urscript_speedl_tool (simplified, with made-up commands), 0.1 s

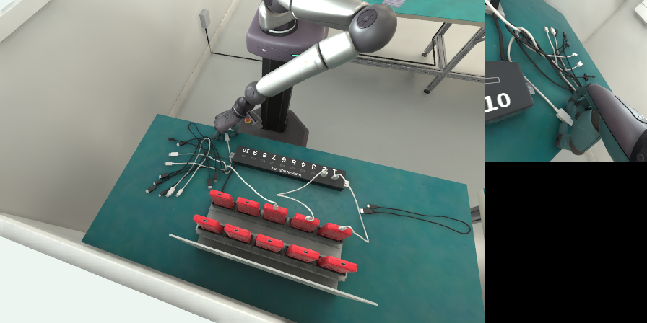R -111 757 497, -11 99 4, -94 -9 -33, 13, tips 18 27 106, 18 66 108, 7 44 65, -10 42 58, -22 41 52. Base. Camera 754, -5 89 45, 100 6 0

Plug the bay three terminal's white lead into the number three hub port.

speedl(in_tool([0.012, -0.007, -0.003, 0.05, -0.47, 0.04]), a=5)
rq_move(217)
set_thumb([0.000, 0.000, 0.000])
set_index([0.000, 0.000, 0.000])
set_middle([0.000, 0.000, 0.000])
set_ring([0.000, 0.000, 0.000])
set_little([0.000, 0.000, 0.000])
set_base([0.000, 0.000, 0.00])
